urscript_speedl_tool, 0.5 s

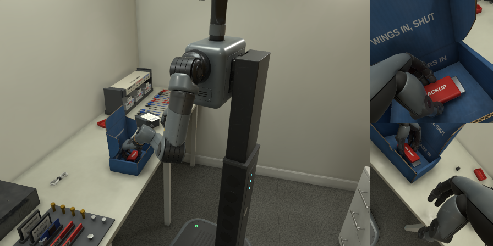R -55 732 1433, 21 98 -4, -98 21 0, 57, tips 17 10 124, 27 83 125, 6 83 125, -16 83 121. L -257 824 1274, 8 95 30, 97 0 -24, 43, tips 16 -15 123, 26 -72 124, 6 -77 125, -15 -77 121. Base. Camera 865, 1 45 90, 100 -2 0

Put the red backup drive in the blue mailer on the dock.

speedl(in_tool([0.000, 0.000, 0.000, 0.00, 0.00, 0.00]), a=5) # right
rq_move(103) # right
set_thumb([0.000, 0.000, 0.000]) # right
set_index([0.000, 0.000, 0.000]) # right
set_middle([0.000, 0.000, 0.000]) # right
set_ring([0.000, 0.000, 0.000]) # right
speedl(in_tool([-0.002, 0.000, 0.006, 0.00, 0.00, 0.00]), a=5) # left
rq_move(179) # left
set_thumb([0.000, 0.000, 0.000]) # left
set_index([0.000, 0.000, 0.000]) # left
set_middle([0.000, 0.000, 0.000]) # left
set_ring([0.000, 0.000, 0.000]) # left
set_base([0.000, 0.000, 0.000])
